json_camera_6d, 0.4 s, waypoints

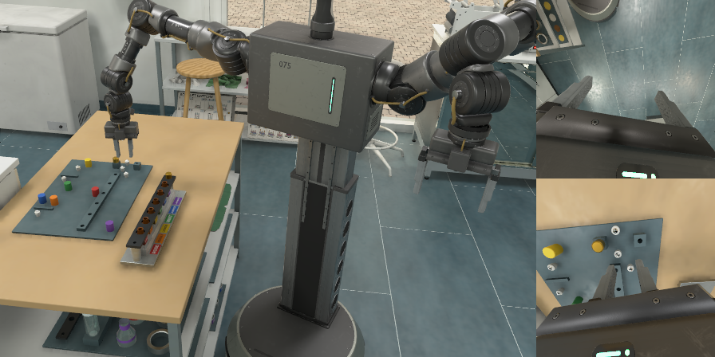R -526 -92 1826, -4 85 52, 100 0 8, 35. L 346 33 948, -5 85 52, 89 28 -37, 110. Base. Camera 990, 4 -85 -52
{"right": {"position": [-0.526, -0.092, 1.826], "rotation": [-0.069, -0.521, 0.851, 0.997, 0.001, 0.082], "gripper": 0.035}, "left": {"position": [0.346, 0.033, 0.948], "rotation": [0.461, -0.447, 0.766, 0.886, 0.277, -0.371], "gripper": 0.110}, "base": [0.000, 0.000, 0.000]}

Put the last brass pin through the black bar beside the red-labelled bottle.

{"right": {"position": [-0.574, -0.095, 1.863], "rotation": [-0.094, -0.528, 0.844, 0.994, -0.008, 0.105], "gripper": 0.035}, "left": {"position": [0.345, 0.033, 0.948], "rotation": [0.461, -0.447, 0.766, 0.886, 0.276, -0.372], "gripper": 0.110}, "base": [0.000, 0.000, 0.000]}
